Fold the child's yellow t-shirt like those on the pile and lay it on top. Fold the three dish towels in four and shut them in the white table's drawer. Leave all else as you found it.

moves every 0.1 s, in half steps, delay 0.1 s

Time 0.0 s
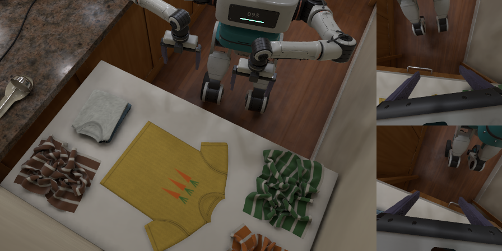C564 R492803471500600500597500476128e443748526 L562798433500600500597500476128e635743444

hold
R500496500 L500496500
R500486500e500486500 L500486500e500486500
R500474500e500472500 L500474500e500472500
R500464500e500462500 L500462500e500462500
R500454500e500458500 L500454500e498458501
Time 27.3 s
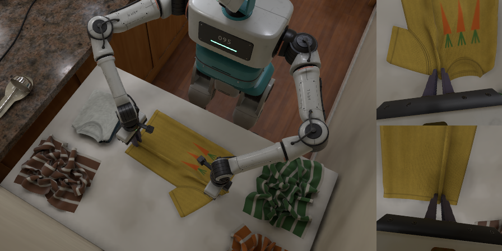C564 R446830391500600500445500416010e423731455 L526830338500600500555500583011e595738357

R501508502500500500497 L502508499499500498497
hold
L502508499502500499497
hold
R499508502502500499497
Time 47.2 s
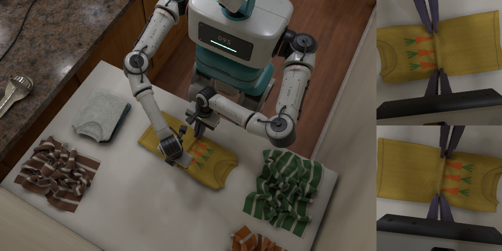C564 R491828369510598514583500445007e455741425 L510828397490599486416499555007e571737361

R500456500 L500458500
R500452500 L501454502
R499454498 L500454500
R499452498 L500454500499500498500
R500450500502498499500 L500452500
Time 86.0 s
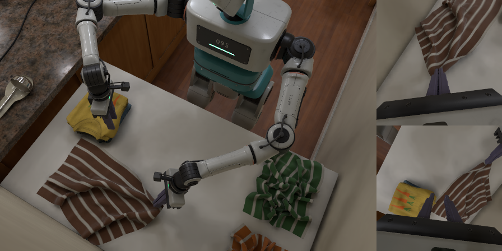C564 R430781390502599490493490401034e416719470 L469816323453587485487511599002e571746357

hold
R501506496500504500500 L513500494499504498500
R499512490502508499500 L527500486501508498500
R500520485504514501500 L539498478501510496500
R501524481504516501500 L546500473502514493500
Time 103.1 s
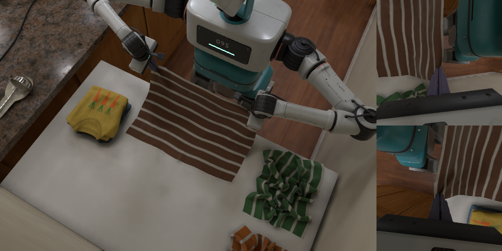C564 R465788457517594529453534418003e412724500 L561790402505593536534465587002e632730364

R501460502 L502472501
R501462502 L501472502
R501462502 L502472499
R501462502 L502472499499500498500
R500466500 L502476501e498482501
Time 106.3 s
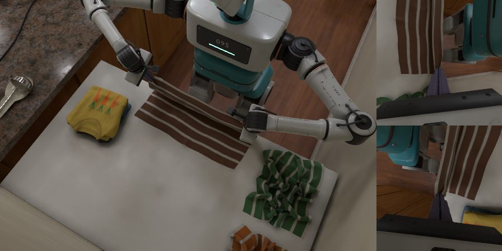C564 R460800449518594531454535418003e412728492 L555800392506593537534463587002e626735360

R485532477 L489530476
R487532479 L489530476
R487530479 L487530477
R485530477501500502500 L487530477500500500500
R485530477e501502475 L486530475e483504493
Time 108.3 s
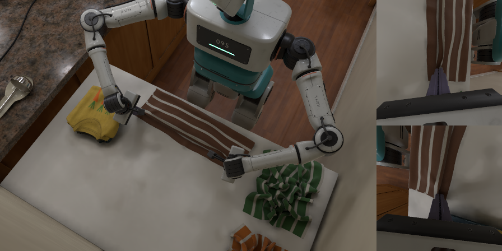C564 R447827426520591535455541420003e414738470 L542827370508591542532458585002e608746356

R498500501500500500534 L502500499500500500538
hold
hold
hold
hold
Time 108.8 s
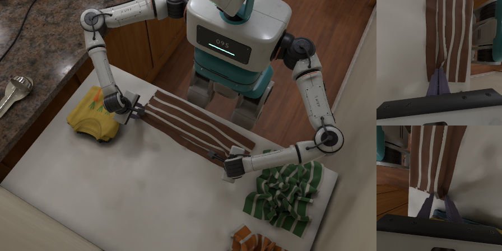C564 R447827426520591535455541420037e414738470 L543827370508591542532458585020e608746356

hold
L498500499
R498492494 L498494494
R495484489 L497484489
R491474484 L494474481
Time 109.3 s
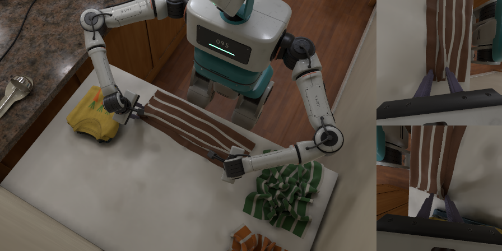C564 R446825425520591535455540420037e414737469 L542825368508591542532458585040e608745355

R490466480 L493468477
R490462474495500504500 L491462476494502502500
R492460473488498508500e501470502 L487460479487506504500
R500458471482500510500 L486458481478508504500
R509456466481500512500 L486458481475510506500
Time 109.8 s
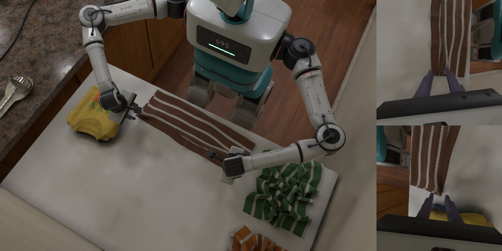C564 R444815418516595527454531417037e414731469 L539815362507594532536467587040e607740355

R519456459479500513500 L482456482475510508500e504464499
R528456454477500513500 L481456485475510508500
R533454450477500513500 L479454487473510506500
R539454449478500511500 L478454488473510508500
R535462456482500510500 L481462491481508506500
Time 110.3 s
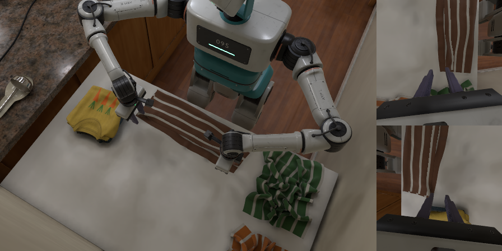C564 R452802405503600506451507413037e416724467 L534802358502600507547493588040e608731355

R526474469487500506500 L488474495487506504500
R514488483492500502500 L493488498492504502500
R505496494
L498500501
hold
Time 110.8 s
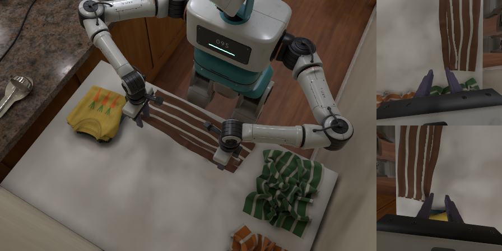C564 R456798401500600500451500413037e417722464 L532798357500600500549500587040e607729355

R501502502500500500464 L501500502500500500460
R514512506 L504510513
R536524514 L507524531
R556536521 L513536548
R568546525 L516544560
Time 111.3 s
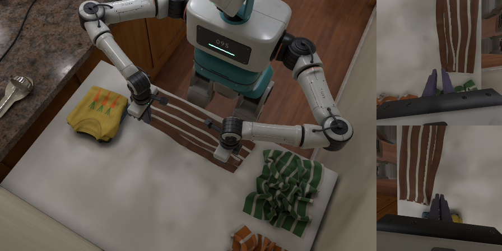C564 R463803403500600500451500413000e418724462 L533803364500600500549500587000e608731355

R569548527e513512467 L517548562
R564546525 L513546557
R554544521 L511544549
R544544520 L508542541
R534540517501500498500 L507540531
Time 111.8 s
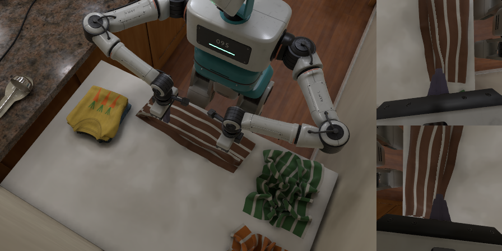C564 R479816410499600500451500413000e422729453 L537816379500600500549500587000e607737355

R526536515 L508538525
R521534513 L506536521
R519534513 L506532519
R514532511 L505530515e492510500
R511528509 L503530511
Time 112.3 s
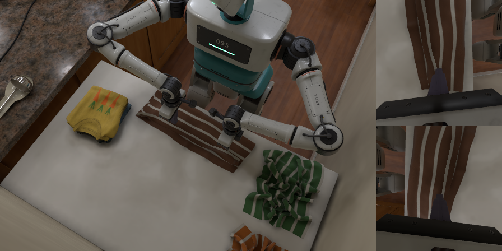C564 R485826413500600501451501413000e424735449 L539826384500600500549500587000e606742355

R506522505 L502522506
R503514503 L501514504
R500506500
R500502500 L500502500
hold
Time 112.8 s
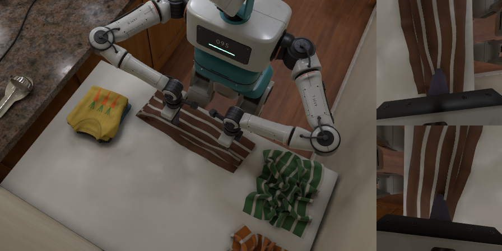C564 R486830414500600501451501413000e424737448 L539829385500600500549500587000e605744355

hold
R499500498e501494498 L499500496
R497500497e501490498 L495500491
R496500493e503496497 L492500488
R495500491 L489500485
R495500489 L488500483
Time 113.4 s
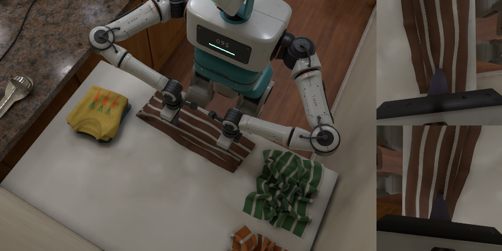C564 R485830413500600501451501413000e424736448 L538829383500600500549500587000e605743355

R494500487 L490500482
R493500485 L490500482
R492498486 L490500480
R492498486498502501500 L488500481
R491500484 L488500481
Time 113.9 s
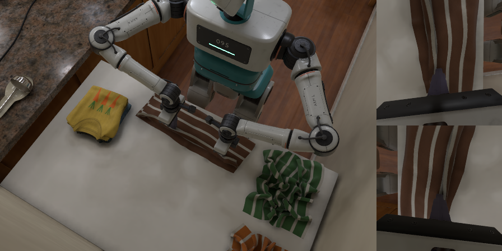C564 R483829409500600500450500413000e424736448 L535829378500600500549500587000e604743354

R490500482 L490500480
R491500484 L490500480
R491500484 L488500481
R490500482 L488500481
R490500480 L489500478
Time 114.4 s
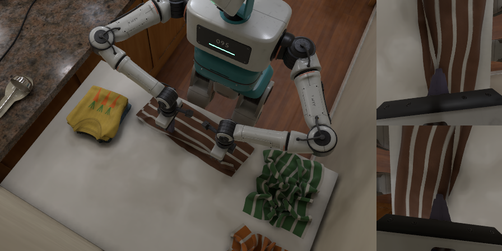C564 R481829404500600500450500413000e425736447 L531829372500600500549500587000e602743354

R488500481 L489500478
R488500481 L487500479
R489498478 L487500479
R489492476 L487494477
R486484475 L486484475
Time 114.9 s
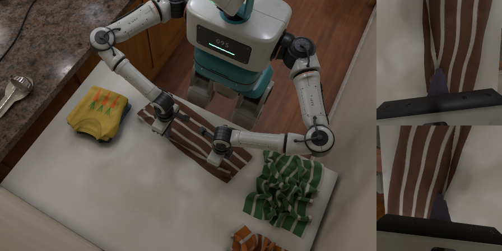C564 R477829398500600500450500413000e425736446 L528829366500600500549500587000e600743354

R486472473 L486472475
R484462474 L487462477
R483456478 L490456482
R480450483 L492450488
R476442490 L495440489
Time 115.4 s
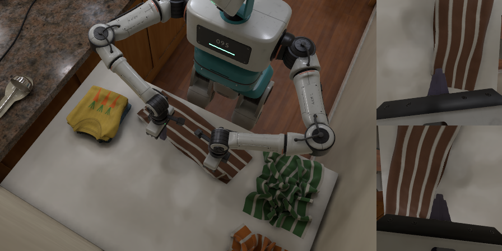C564 R473818392500600500450500413000e425731447 L525818360500600500549500587000e598738354

R473436494 L495438491
R478448496 L496448495
R485464500 L499464496
R492482500 L499482498
hold
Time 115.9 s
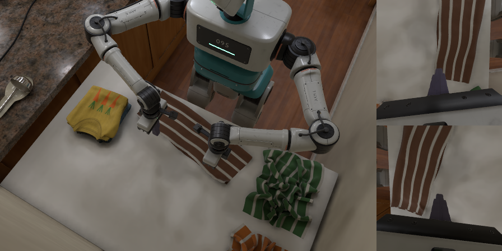C564 R468806391500600500450500413000e423725451 L524806359500600500549500587000e599733353

hold
hold
R500500500 B498500500
B490500500
B479500500
B469500500
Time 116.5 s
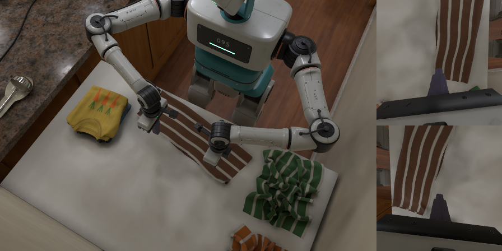C564 R469806395500600500450500413000e425725455 L526806362500600500549500587000e601733357

B460500500
B451500500
B445500500
B440500500
B437500501
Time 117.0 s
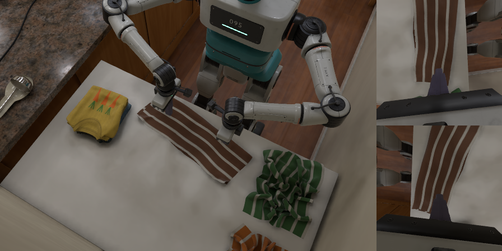C564 R484806419500600500450500413000e439725479 L540806387500600500549500587000e615733381

B436500501
B436500500
B438500500
B442500500
B447500500
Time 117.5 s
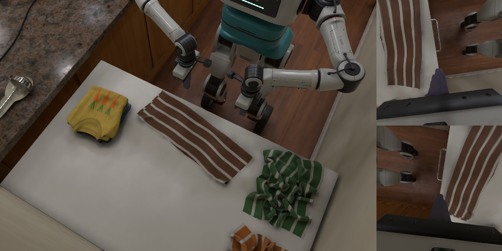C564 R501806450500600500450500413000e457725509 L558806418500600500549500587000e632733412

B454500500
B463500501
B473500501
B483500500
B493500499
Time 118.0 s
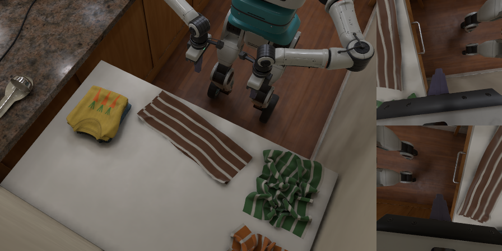C564 R511806466500600500450500413000e466725525 L567806434500600500549500587000e642733429

hold
hold
hold
hold
R513514488495500504528
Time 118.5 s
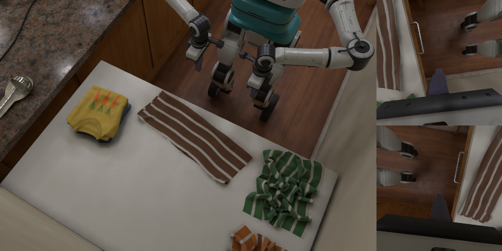C564 R511806466500600500450500413000e466725526 L567806434500600500549500587000e642733429

R529530472489500505500
R540542461484500509500
R544550451481498512500
R542554452478498511500
R536554454478500511500
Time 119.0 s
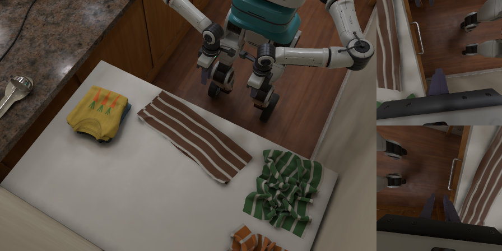C564 R521818455491598485452482414028e474730515 L567806434500600500549500587000e642733429

R525550459480500510500
R516548464485500507500
R511548467489500505500
R509548466491500505500
R509546466492500502500
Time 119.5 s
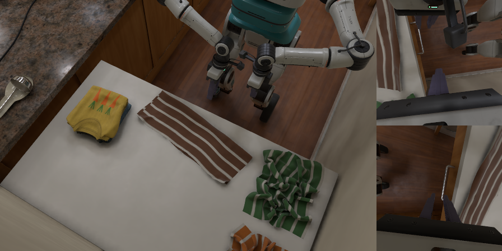C564 R526832445484595473453468417028e482739507 L567806434500600500549500587000e642733429

R503544470492500502500
R500542471492498502500
R496538474493500504500
R496530480493500504500
R497520489
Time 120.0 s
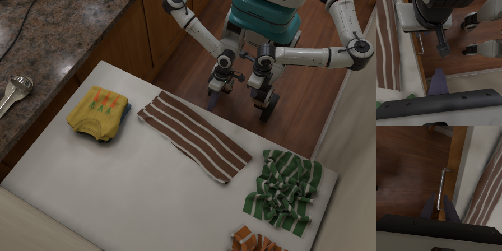C564 R525843437481592467455462419028e487747504 L567806434500600500549500587000e642733429

R498508494
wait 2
R500500500
R498504499
R497508497
R499510496
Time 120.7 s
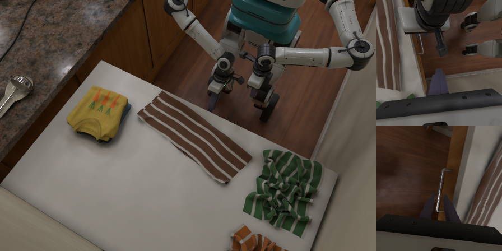C564 R525844436481592466455461420028e488748504 L567806434500600500549500587000e642733429

R499510496
R498510494
R496510495
R497510497
R497510497
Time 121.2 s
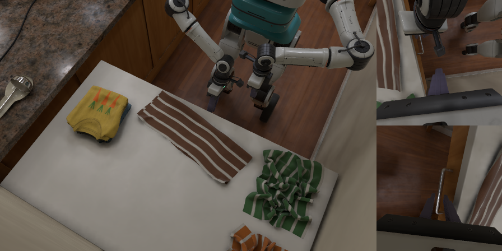C564 R524847435481592466455461420028e489750503 L567806434500600500549500587000e642733429

R499510496
R499510496
R497510497
R496510495e505500496
R498510494
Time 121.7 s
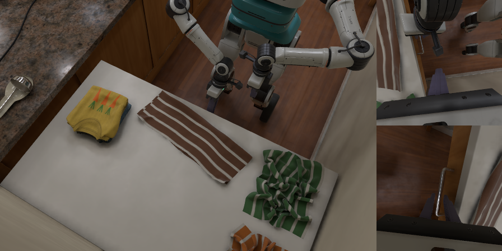C564 R524850434481592466455461420028e490751503 L567806434500600500549500587000e642733429

R499508496
R499510498
R499510496
R499508496
hold
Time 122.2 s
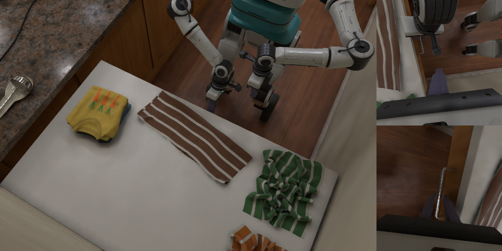C564 R523853433481592466455461420028e491753503 L567806434500600500549500587000e642733429

hold
hold
R498500501498500501472
hold
R500500500500500500500
hold
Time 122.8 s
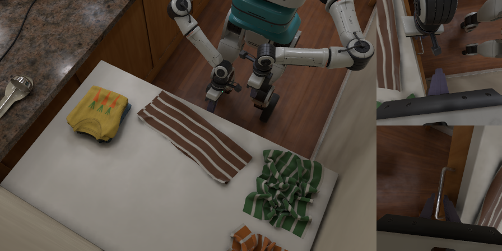C564 R523853433481592465455460420028e491753503 L567806434500600500549500587000e642733429

hold
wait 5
R500498500
R501498502
R504498505
R505498511
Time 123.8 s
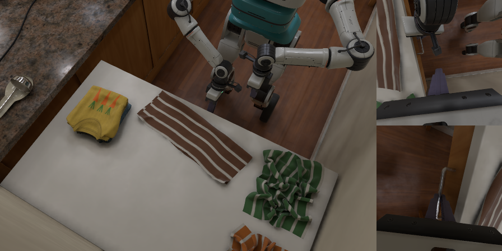C564 R523853433481592466455461420012e491753503 L567806434500600500549500587000e642733429

R506498513
R506498513
R506498513
R508498512
R505498511
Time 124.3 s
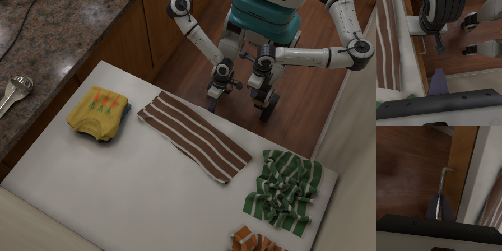C564 R525853436481592465456460420012e490753503 L567806434500600500549500587000e642733429

R505498509
hold
hold
hold
R504498507
R509498516
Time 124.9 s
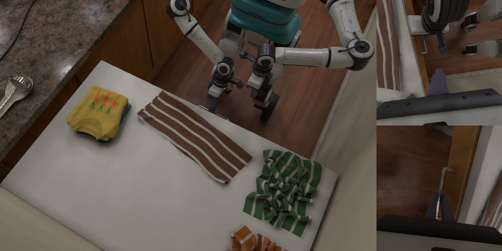C564 R526853437481592465456460420012e490753503 L567806434500600500549500587000e642733429

R515498529
R522498537
R523498543
R524498545
R523498543
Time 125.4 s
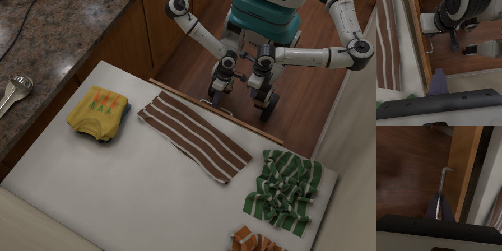C564 R531853447481592465456460420012e489754505 L567806434500600500549500587000e642733429

R523498543
R523498543
R524498545
R523498543
R523498543
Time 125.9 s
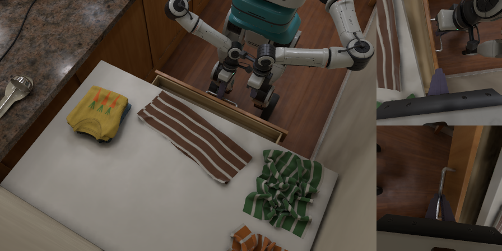C564 R538853459481592465456460420012e489756505 L567806434500600500549500587000e642733429

R525498542
R526498544
R526498544
R526498544
R522498537
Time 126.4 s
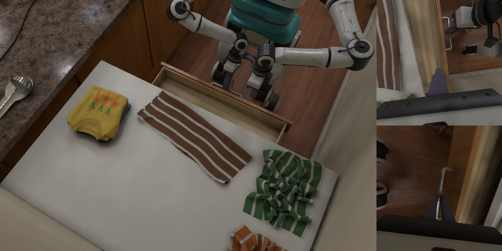C564 R544853471481592465456460420012e490759506 L567806434500600500549500587000e642733429

R514498527
R509498516
hold
hold
hold
R503498503503502497500
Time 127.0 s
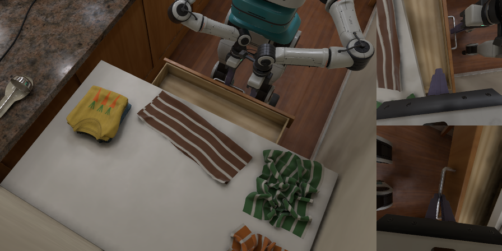C564 R546853475481592465456460420012e491761506 L567806434500600500549500587000e642733429

R504498507
R507498510505500496500
R508498514505500496500
R508498512505502496500
R508498512505502496500
